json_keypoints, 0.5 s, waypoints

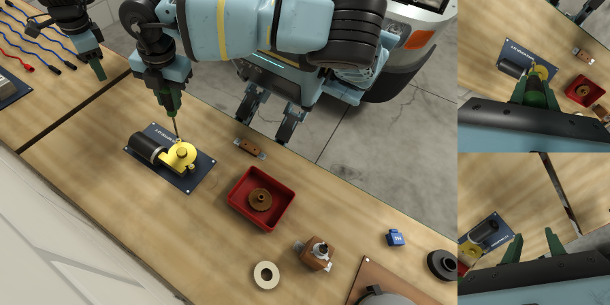R 470 -318 1023, 0 0 -100, -34 -94 0, 46. L 458 -67 1053, -1 -1 -100, -30 96 -1, 29. Base. Camera 726 272 1494, -45 -28 -85, -57 82 3
{"right": {"points": [470.0, -317.5, 1143.4, 481.1, -286.5, 1023.4, 458.7, -348.5, 1023.4]}, "left": {"points": [459.4, -65.6, 1172.7, 450.7, -43.5, 1052.6, 465.2, -90.1, 1052.9]}, "base": [0.0, 0.0, 0.000]}

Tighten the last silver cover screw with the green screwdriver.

{"right": {"points": [470.1, -317.3, 1143.7, 481.2, -286.4, 1023.7, 458.9, -348.4, 1023.7]}, "left": {"points": [460.2, -64.3, 1167.4, 450.4, -60.3, 1047.5, 467.0, -72.1, 1047.4]}}
